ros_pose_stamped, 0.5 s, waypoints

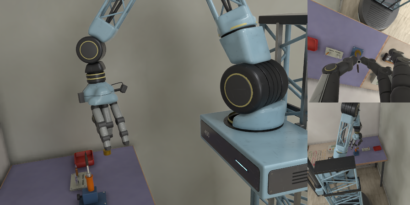R 471 -210 225, -2 7 -100, -31 95 7, 6, tips 0 -16 175, 30 95 177, 0 14 177, -30 97 175. Camera 487 708 591, -19 -94 -29, -97 22 -7
pose: {position: {x: 0.4707, y: -0.2095, z: 0.2254}, orientation: {x: 0.156, y: -0.987, z: -0.037, w: 0.004}}
gripper: {position: 0.0064}
thumb: {thumb_x: 0.0000, thumb_y: -0.0156, thumb_z: 0.1753}
index: {index_x: 0.0303, index_y: 0.0945, index_z: 0.1767}
middle: {middle_x: 0.0000, middle_y: 0.0141, middle_z: 0.1773}
ring: {ring_x: -0.0303, ring_y: 0.0965, ring_z: 0.1753}

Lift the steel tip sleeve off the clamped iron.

pose: {position: {x: 0.4371, y: -0.2232, z: 0.1127}, orientation: {x: 0.156, y: -0.987, z: -0.036, w: 0.005}}
gripper: {position: 0.0000}
thumb: {thumb_x: 0.0000, thumb_y: -0.0057, thumb_z: 0.1711}
index: {index_x: 0.0303, index_y: 0.0944, index_z: 0.1767}
middle: {middle_x: 0.0000, middle_y: -0.0026, middle_z: 0.1704}
ring: {ring_x: -0.0303, ring_y: 0.0955, ring_z: 0.1758}
